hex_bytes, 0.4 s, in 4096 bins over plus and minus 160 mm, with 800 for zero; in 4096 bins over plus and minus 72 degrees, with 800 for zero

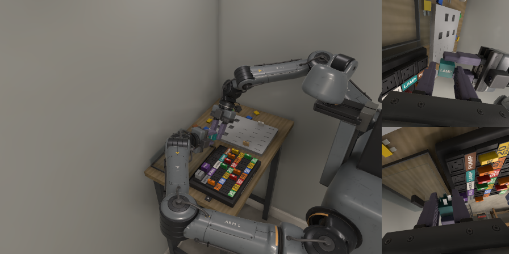R 53 830 934, -37 83 -42, 75 0 -66, 27. L 33 817 909, 58 47 66, 31 -88 36, 37. Base. Camera 948, -4 64 77, 100 7 0

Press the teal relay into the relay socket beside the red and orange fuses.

800800800800800800C2280180183B7F3800804FFF800800800
